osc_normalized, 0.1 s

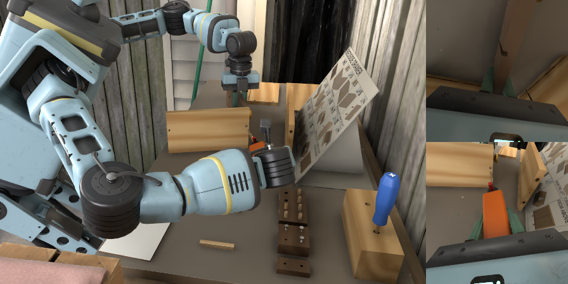R 541 -302 89, 20 87 -45, 95 -7 30, 42. L 559 -6 107, 0 -1 -100, 100 -7 0, 15. Base. Camera 263 -1046 551, 18 87 -46, 98 -20 0

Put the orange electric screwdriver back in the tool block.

[0.048, -0.033, 0.112, -0.091, -0.088, 0.049, 0.42, 0.000, 0.000, 0.000, 0.000, 0.000, 0.000, 1.00, 0.000, 0.000, 0.000]
